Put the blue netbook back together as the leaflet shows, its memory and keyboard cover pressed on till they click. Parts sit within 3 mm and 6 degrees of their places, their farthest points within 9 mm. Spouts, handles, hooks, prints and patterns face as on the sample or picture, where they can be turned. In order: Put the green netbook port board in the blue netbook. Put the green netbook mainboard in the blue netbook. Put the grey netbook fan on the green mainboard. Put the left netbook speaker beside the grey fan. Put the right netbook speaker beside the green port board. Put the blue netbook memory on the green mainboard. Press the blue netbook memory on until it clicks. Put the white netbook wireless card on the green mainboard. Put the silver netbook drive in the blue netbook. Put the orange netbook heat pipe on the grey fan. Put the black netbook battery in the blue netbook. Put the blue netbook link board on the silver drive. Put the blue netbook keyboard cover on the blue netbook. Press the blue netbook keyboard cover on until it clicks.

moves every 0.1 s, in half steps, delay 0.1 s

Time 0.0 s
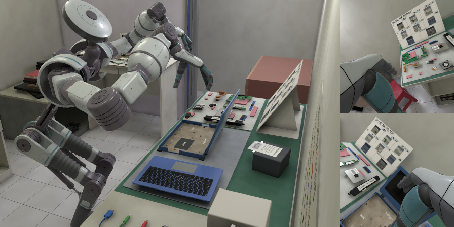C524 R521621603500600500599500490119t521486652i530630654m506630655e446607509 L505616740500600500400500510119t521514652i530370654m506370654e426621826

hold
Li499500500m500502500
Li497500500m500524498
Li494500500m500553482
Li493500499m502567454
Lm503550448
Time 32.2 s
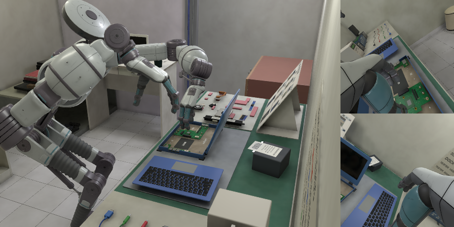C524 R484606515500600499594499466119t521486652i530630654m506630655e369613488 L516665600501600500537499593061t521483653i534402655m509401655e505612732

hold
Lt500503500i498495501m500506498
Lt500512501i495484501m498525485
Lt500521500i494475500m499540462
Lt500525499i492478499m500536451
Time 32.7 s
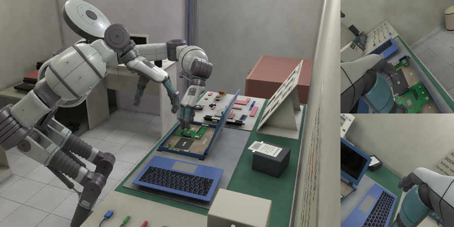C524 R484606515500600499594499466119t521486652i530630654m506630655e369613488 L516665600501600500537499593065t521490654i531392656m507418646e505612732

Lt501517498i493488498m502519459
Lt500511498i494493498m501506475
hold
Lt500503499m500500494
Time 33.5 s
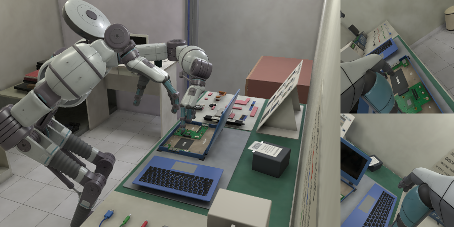C524 R484606515500600499594499466119t521486652i530630654m506630655e369613488 L516665600501600500537499593083t521514652i521374654m508446593e505613733

L511502551500496500500t500489501i500512500
L517502573t500488501i500510500e486502566
L520502591499494502500i500510500e479502581
L521502601499492502500t500496499i500511494e472506593
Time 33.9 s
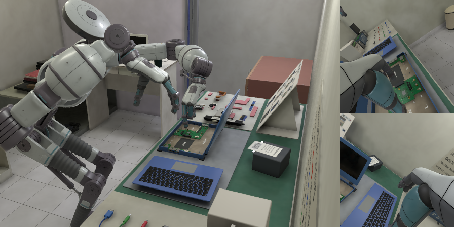C524 R484606515500600499594499466119t521486652i530630654m506630655e369613488 L519665612501600500535499594061t521499656i521390655m508446593e502613747

L522502607502492501500t500499498i501511488e467504594
L522502607502492501500t500496499i502510483e465504586
L522502607502490501500t500492500i501503492e460504586
L522504607502490501500t500491499i501502494e458506582
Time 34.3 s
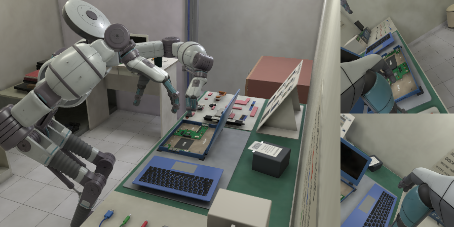C524 R484606515500600499594499466119t521486652i530630654m506630655e369612488 L524665636500600500529500596049t521495653i523406640m508446593e494615767

L522504607502492501500t501490493e455506578
L522506607500492500500t502488485e453504574
L523512605500492500500t502490488i500501500e453508570
L521514601502492501500t500495499i501503499m500500499e456510562
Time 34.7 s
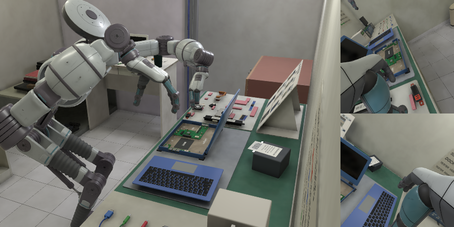C524 R484606515500600499594499466119t521486652i530630654m506630655e369613488 L529667659501600500522500598034t523481644i524406637m508446593e483616784

L519520586502494501500t499502501i500500499m500500501e460510551
L515522565502496501500t500499495i500499500m500500501e468508537
L509526540t500498497i500501500m500500499
L504528516502498501500t500501498i500499501m500500499
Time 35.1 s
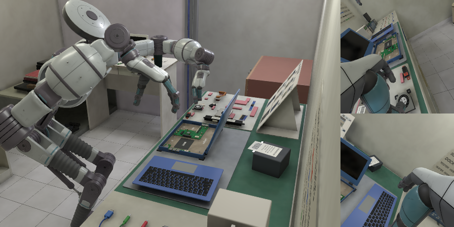C524 R484606516500600499594499466119t521486652i530630654m506630655e369613488 L532671676500600500518500598032t523478640i524407637m508446593e476619793

L502518504t501500497m500500499
Lm500500501
hold
Lt500500498
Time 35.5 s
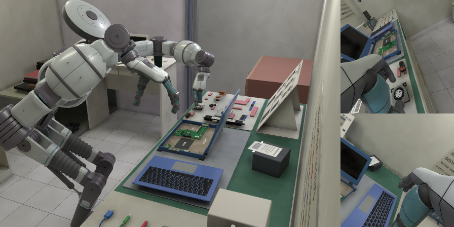C524 R484606515500600499594500466119t521486652i530630654m506630655e370613488 L533674677499600501517500598031t524478637i524406637m508446593e476620793

L500502500t500500499
L501512498
L499522497499500497500
L499522497
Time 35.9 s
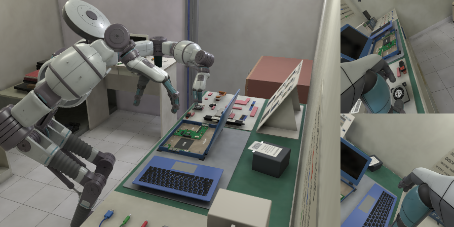C524 R484606515500600499594499466119t521486652i530630654m506630655e369613488 L533676677500600501517499598031t524478635i524406637m508446593e476621793

L500516500
L500510500
L500508500
hold
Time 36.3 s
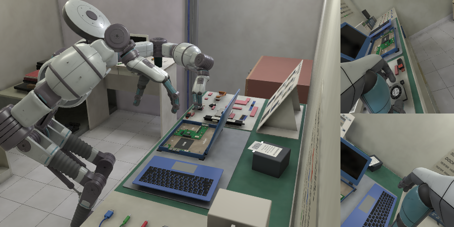C524 R484606515500600499594499466119t521486652i530630654m506630655e369613488 L532679677501600500517500598031t524478635i524406638m508446593e476622793

L500502500
Lt500499498i500501498
Lt500495498i501505498
hold
hold
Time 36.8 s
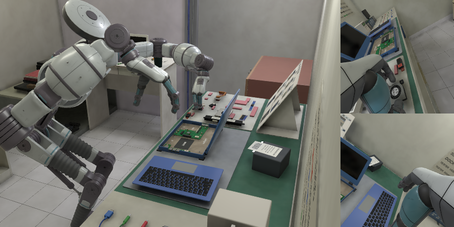C524 R484606515500600499594499466119t521486652i530630654m506630655e369613488 L532679677501600500517500598027t524475634i525409636m508446593e476622793

Lt500500501i500504499
Lt500501501i500503499m500500499
Lt500498500i500505498m500500496
Lt500494499i501506498
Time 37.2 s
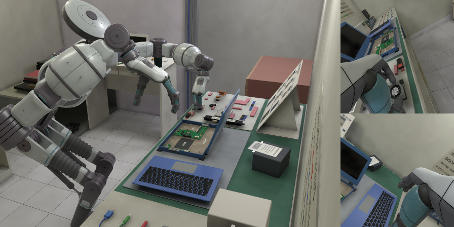C524 R484606515500600499594499466119t521486652i530630654m506630655e369613488 L532679677501600500517500598026t524475635i525412635m508445593e476622793

Lm500500496
Lt501491497i501508498m500500496
Lm500500496
Lm500500496
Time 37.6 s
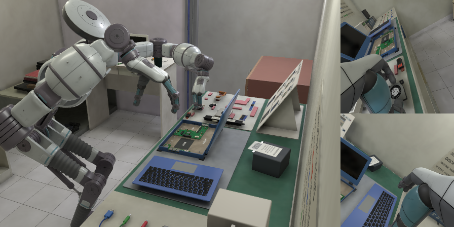C524 R484606515500600499594499466119t521486652i530630654m506630655e369613488 L532679677501600500517499598026t524475635i525412635m508445587e476622793

Lt500492497m500500496
L500500500
L500486500m500500496
L499472497500502500500e505482496
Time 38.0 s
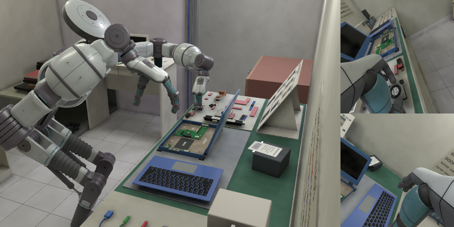C524 R484606515500600499594499466119t521486652i530630654m506630655e369613488 L532679677501600500517500598026t524474634i525411636m508445583e476622793

L497462482
L494460464503502499500m500499498
L489468437504504500500
L486476415504506500500e545480441
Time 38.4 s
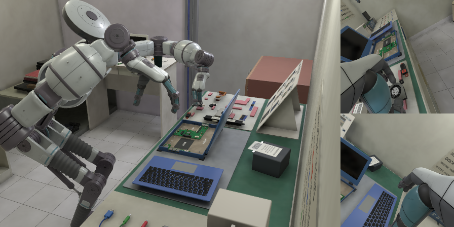C524 R484606516500600499594499466119t521486652i530630654m506630655e370613488 L532671671501600501519498598026t524474634i525411636m509445579e480618788

L483484396505508499500e554478425
L482490386507508497500e558480411
L478500384507510500500e557488406
L479496383505510499500e552484401
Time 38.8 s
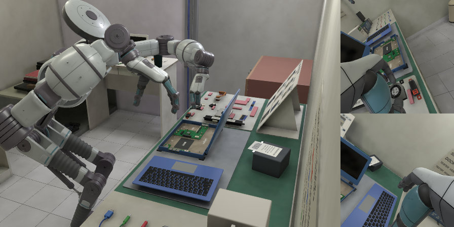C524 R484606515500600499594499466119t521486652i530630654m506630655e369613488 L528668649502600506525494597026t524474634i525411636m509444579e493614769

L478506384505508499500e547490398
L480506385505508499500e542486392
L483514404505506499500
L486522426503504499500
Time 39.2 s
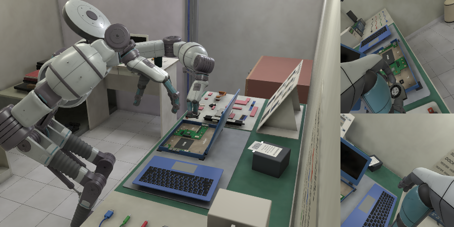C524 R484606515500600499594500466119t521486652i530630654m506630655e369612488 L523669624502599511531488594026t524474634i525411636m509444579e502611747

L492526458
L498526487
L501518503
L501508503
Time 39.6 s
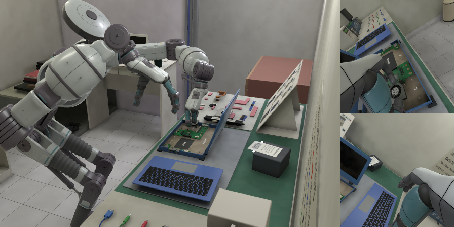C524 R484606515500600499594500466119t521486652i530630654m506630655e369612488 L522675617502599512532488594026t524474634i525411636m509444579e503615742

hold
hold
hold
L502504501504500505500
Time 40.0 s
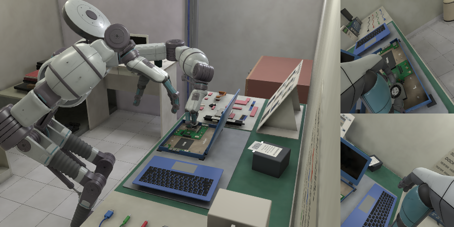C524 R484606515500600499594499466119t521486652i530630654m506630655e369612488 L522675617503599512532488594026t524474634i525411636m509444579e503615742

L502508501505500510500e504498486
L502508501504502509500
L502506501
L500508500502500501500
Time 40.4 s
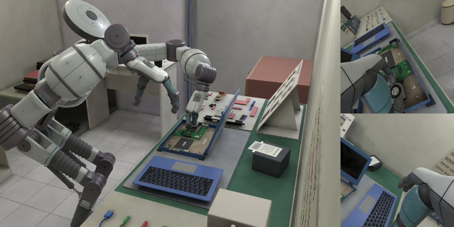C524 R484606515500600499594500466119t521486652i530630654m506630655e369613488 L522677617497599515534487593026t524474634i525411636m509444579e504615740

L500510500
L500510500
L500508500
L502506501
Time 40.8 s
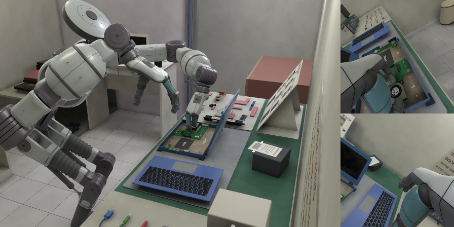C524 R484606515500600499594499466119t521486652i530630654m506630655e369613488 L522679617497599515533487593026t524474634i525411636m509444579e504616739

L502504501
L500504500
hold
hold
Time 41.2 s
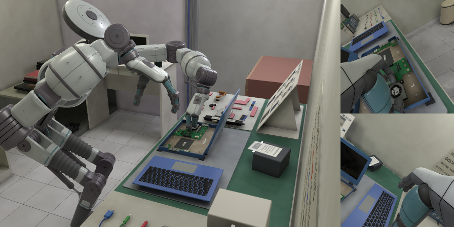C524 R484606516500600499594499466119t521486652i530630654m506630655e369613488 L522679617497599515533487593026t524474634i525411636m509444579e504617739

Lt500496499i501505499
Lt500499500i500501500
Lt500501500i500499500
hold
Lt500502500i500498500
Lt500502500i500498500
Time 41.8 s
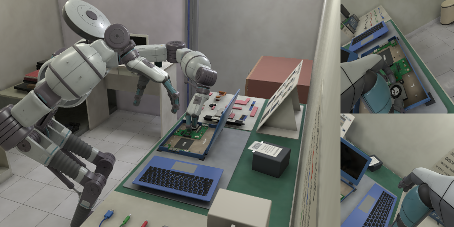C524 R484606515500600499594499466119t521486652i530630654m506630655e369613488 L522680617497599515533487593027t524475634i525410636m509444579e504617739

Lt500502500
Lt500502500
L501492503500498500500
L501478503498496499500
L504466512499486497500t500499500i500501499m500501514
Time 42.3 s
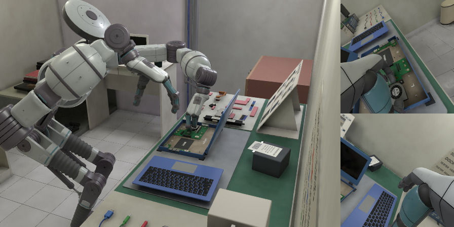C524 R484606515500600499594500466119t521486652i530630654m506630655e369613488 L522678617497599515532486594030t524477634i525409636m509444579e504616740

L514464532499470495500t500497500i500503499m500501513e487460546
L524468554498450492500t500498499i500500499m500501512
L531476572496432491500t500499500i500501500
L533484581496422491500t500499499i500499500
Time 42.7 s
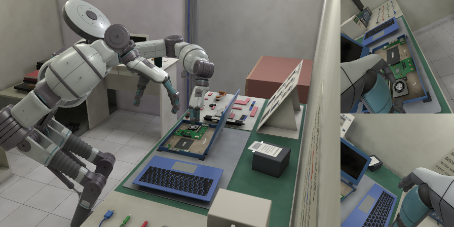C524 R484606515500600499594499466119t521486652i530630654m506630655e369613488 L526671625498599514504486599027t524475634i525410635m509446592e499607755

L532490575496420491500e459450580
L531494570496420491500
L528496566496420491500
L528498566496420491500
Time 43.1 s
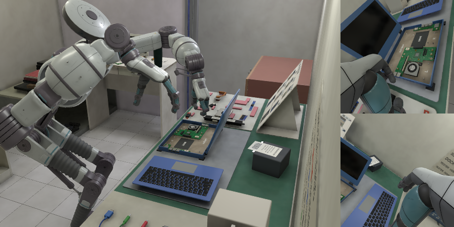C524 R484606515500600499594499466119t521486652i530630654m506630655e369613488 L533669642497600510446490584026t524474633i525410635m509446593e490598770

L530500567498418492500e482484526
L533500566500416493500e490484513
L531500565500414493500e498490499
L530500567499414495500e501490494
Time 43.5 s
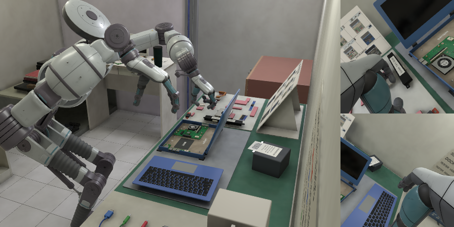C524 R484606516500600499594499466119t521486652i530630654m506630655e369613488 L540669656498600505407496536026t524474633i525410635m509446593e487596775

L531502570499414495500e505496491
L533504573499414497500e509500485
L535508577499414497500e510500483
L537510578501418498500e511502481
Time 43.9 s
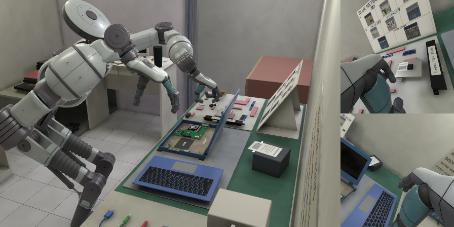C524 R484606516500600499594499466119t521486652i530630654m506630655e369613488 L547669672499600500404499473026t524474633i525410635m509446593e488596774

L535516577500424500500e510512487
L532520568499436502500e509516489
L520526545502458501500
L508528519503480502500
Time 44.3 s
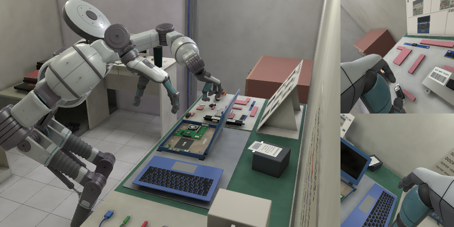C524 R484606515500600499594499466119t521486652i530630654m506630655e369612488 L554673687500600498430498429026t524474633i525410635m509446593e489599773

L500520504503492502500
hold
hold
L500500500
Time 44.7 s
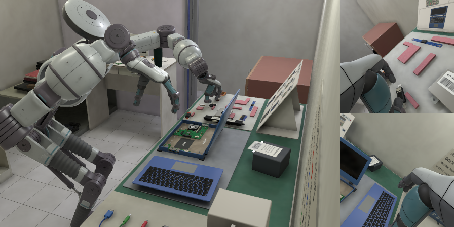C524 R484606515500600499594500466119t521486652i530630654m506630655e369612488 L554676688499600499434499425026t524474633i525410635m509446593e490600772

L501504498
L500514496
L500522496499502502500
L499522497
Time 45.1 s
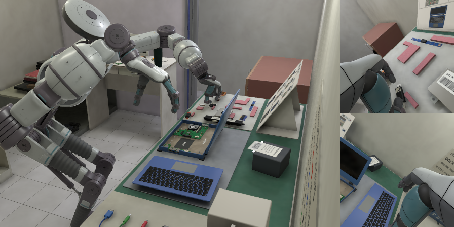C524 R484606515500600499594499466119t521486652i530630654m506630655e369612488 L554678688499600499434499425026t524474633i525410635m509446593e490602771

L500514500
L500510500
L500506500
hold
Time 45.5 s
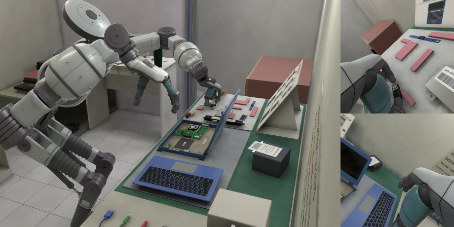C524 R484606516500600499594499466119t521486652i530630654m506630655e369612488 L554681688498600499434498425026t524474633i525410635m509446593e491603771

hold
Lt500496500i501504500
Lt500495500
Li501505500
Lt500497500i500504500
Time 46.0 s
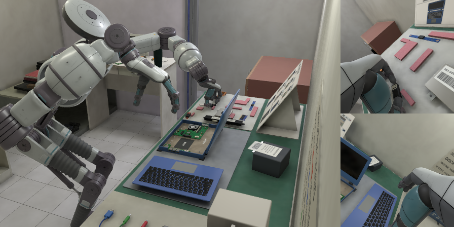C524 R484606515500600499594499466119t521486652i530630654m506630655e369612488 L554681688498600499433498425021t524471633i526413635m509446593e491603771

Lt500502500i499500500
L500502500t500500499i500502499m500500499
Lt500498499i500504499m500500496
Lt500495499i501506499
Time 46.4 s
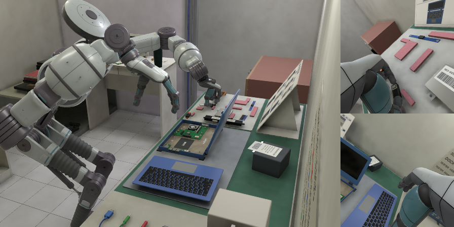C524 R484606515500600499594499466119t521486652i530630654m506630655e369612488 L554681688498600499433498425021t524471633i525414635m509446593e491603771

Lm500500496
Lt500494498i501506498m500500496
Lm500500496
Lm500500496
